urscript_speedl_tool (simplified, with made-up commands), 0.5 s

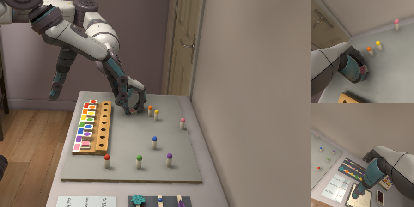R -126 333 704, 0 100 0, 100 0 7, 119, tips 21 -14 152, 30 130 154, 6 130 155. L -44 689 1341, -1 100 0, -79 0 -62, 30, tips 21 -31 154, 33 -82 154, 9 -82 155. Base. Camera 722, 3 44 90, 100 -8 0

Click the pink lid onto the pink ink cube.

right: speedl(in_tool([0.000, 0.000, 0.000, 0.00, 0.00, 0.00]), a=5)
right: rq_move(0)
right: set_thumb([0.000, 0.000, 0.000])
right: set_index([0.000, 0.000, 0.000])
right: set_middle([0.000, 0.000, 0.000])
left: speedl(in_tool([0.017, 0.035, -0.012, 0.00, 0.01, 0.06]), a=5)
left: rq_move(226)
left: set_thumb([0.000, -0.008, -0.003])
left: set_index([-0.001, 0.009, 0.000])
left: set_middle([0.000, 0.007, -0.002])
set_base([0.000, 0.000, 0.000])
